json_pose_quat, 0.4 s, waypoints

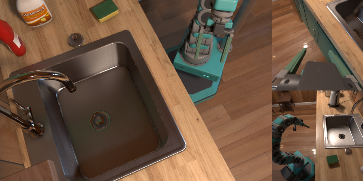R 362 58 971, 55 11 -83, 18 -98 -1, 80. Camera 865 10 1775, -33 -17 -93, -38 93 -4
{"arm": {"position": [0.362, 0.058, 0.971], "rotation": [0.029, -0.952, -0.087, -0.292], "gripper": 0.080}}

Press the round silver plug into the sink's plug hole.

{"arm": {"position": [0.382, 0.001, 0.982], "rotation": [0.004, -0.956, -0.012, -0.294], "gripper": 0.075}}
